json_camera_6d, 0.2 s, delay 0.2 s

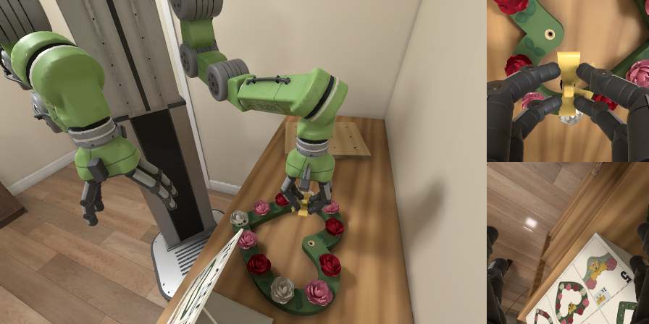R -216 85 440, 10 81 58, 98 -18 10, 126, tips 18 -74 147, 18 74 147, -18 74 147, -18 -74 147. L 145 94 520, 9 80 59, -92 -16 35, 13, tips 18 15 146, 18 -15 145, -18 -13 146, -18 14 145. Base. Camera 512, -8 -81 -58
{"right": {"position": [-0.216, 0.085, 0.440], "rotation": [-0.183, -0.555, 0.811, 0.978, -0.183, 0.095], "gripper": 0.126, "thumb": [0.018, -0.074, 0.147], "index": [0.018, 0.074, 0.147], "middle": [-0.018, 0.074, 0.147], "ring": [-0.018, -0.074, 0.147]}, "left": {"position": [0.145, 0.094, 0.520], "rotation": [-0.377, 0.575, -0.726, -0.922, -0.161, 0.351], "gripper": 0.013, "thumb": [0.018, 0.015, 0.146], "index": [0.018, -0.015, 0.145], "middle": [-0.018, -0.013, 0.146], "ring": [-0.018, 0.014, 0.145]}, "base": [0.000, 0.000, 0.000]}

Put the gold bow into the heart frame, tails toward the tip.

{"right": {"position": [-0.216, 0.085, 0.440], "rotation": [-0.183, -0.557, 0.810, 0.978, -0.183, 0.095], "gripper": 0.126, "thumb": [0.018, -0.074, 0.147], "index": [0.018, 0.074, 0.147], "middle": [-0.018, 0.074, 0.147], "ring": [-0.018, -0.074, 0.147]}, "left": {"position": [0.127, 0.112, 0.497], "rotation": [-0.390, 0.564, -0.728, -0.917, -0.166, 0.363], "gripper": 0.000, "thumb": [0.018, 0.012, 0.144], "index": [0.018, -0.011, 0.144], "middle": [-0.018, -0.009, 0.144], "ring": [-0.018, 0.010, 0.144]}, "base": [0.000, 0.000, 0.000]}
